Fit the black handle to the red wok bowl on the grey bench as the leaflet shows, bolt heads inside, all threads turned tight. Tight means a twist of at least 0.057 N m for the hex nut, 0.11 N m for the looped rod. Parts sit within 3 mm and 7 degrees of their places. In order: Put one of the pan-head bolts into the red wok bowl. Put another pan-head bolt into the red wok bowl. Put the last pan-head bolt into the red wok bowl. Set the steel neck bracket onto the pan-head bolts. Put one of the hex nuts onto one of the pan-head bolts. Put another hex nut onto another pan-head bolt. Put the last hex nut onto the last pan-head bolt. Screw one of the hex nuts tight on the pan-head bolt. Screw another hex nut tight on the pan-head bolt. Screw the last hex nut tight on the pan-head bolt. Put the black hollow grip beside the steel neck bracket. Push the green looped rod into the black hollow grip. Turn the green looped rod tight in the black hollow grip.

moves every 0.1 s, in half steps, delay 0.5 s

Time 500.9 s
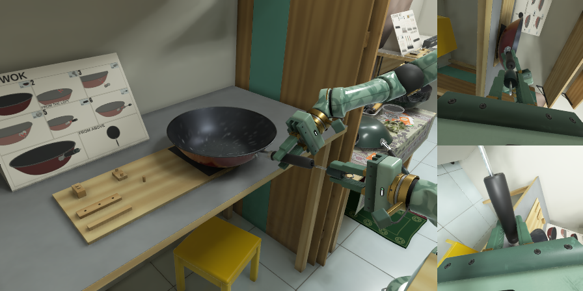C530 R541610419433552447449416483023e642577483 L566601399434518573488402514022e660597315

L499500502
L495500506498500499500
L492500511
L488500514497500496500
L485500515496500495500
L485500515496500495500
L488500514
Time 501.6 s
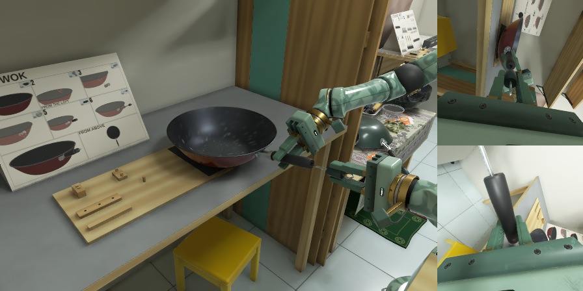C530 R541610419432552447449416483023e642577482 L566601399434518573488402514022e660597315

L492500511496500498500
L495498506
L496498503
hold
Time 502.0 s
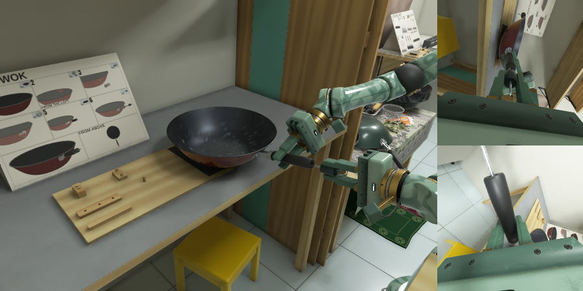C530 R541610419433552447449416483023e642577483 L563602402435522573485402516022e657598319

hold
hold
R500500500500500500515
hold
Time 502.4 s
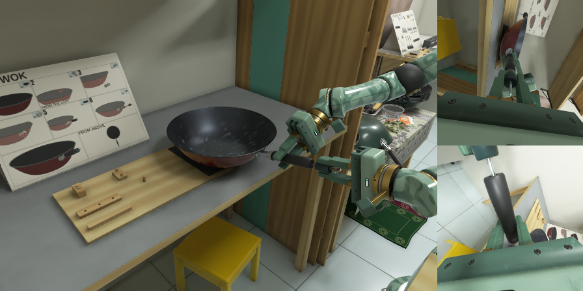C530 R541610419433552447449416483023e642577483 L561602404435524572484403518022e655599323

hold
L502498501
hold
R497500505
R491502513
